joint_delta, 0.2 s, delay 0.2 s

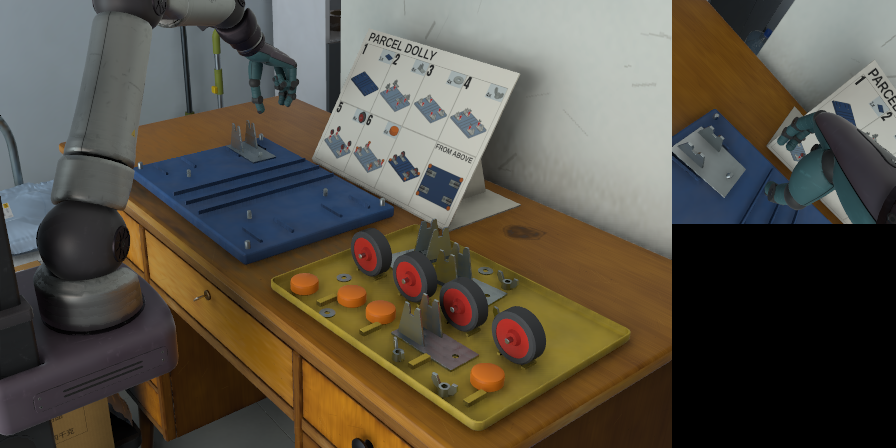R joints -42 39 -4 64 -24 49 39, 606 377 144, 1 -8 -100, 99 17 0, 50, tips 15 14 125, 23 79 126, 6 79 125, -10 40 66, -21 39 60. Torso joints 526. Base. Camera -258 -977 661, 54 71 -44, 80 -60 0

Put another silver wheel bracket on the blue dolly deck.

R728415631633595376145499t500500500i500500500m500500500r500500500l500500500 B500500500
